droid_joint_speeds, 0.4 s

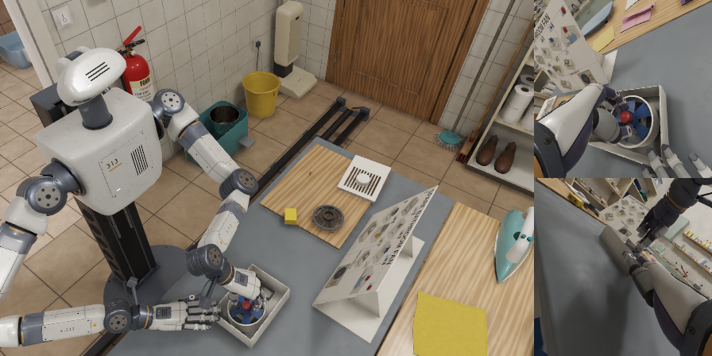R joints 32 66 -66 120 23 -15 35, 467 -156 -7, 31 30 -90, 64 64 43, 30, tips 55 104 74, 27 143 97, 4 154 101, -18 145 97, -39 121 87. L joints 61 -1 -67 79 18 -108 90, 588 -49 69, -1 -1 -100, -86 -51 1, 29, tips 15 -24 124, 24 -69 126, 6 -68 126, -10 -41 66, -22 -39 60. Torso joints 667. Base. Camera 922 -442 1156, -39 56 -74, 81 58 2

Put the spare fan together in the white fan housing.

[0.00, 0.00, 0.00, 0.00, 0.00, 0.00, 0.00, 0.85, 0.000, 0.000, 0.000, -0.002, -0.002, 0.001, 0.000, 0.000, 0.000, 0.003, -0.002, 0.001, 0.000, 0.000, 0.000, 0.11, -0.03, -0.12, -0.10, 0.16, -0.06, 0.27, 0.97, 0.000, -0.017, 0.001, 0.000, 0.018, 0.000, 0.000, 0.013, 0.000, 0.000, 0.000, 0.000, 0.000, 0.000, 0.000, -0.002, 0.000, 0.000, 0.000]
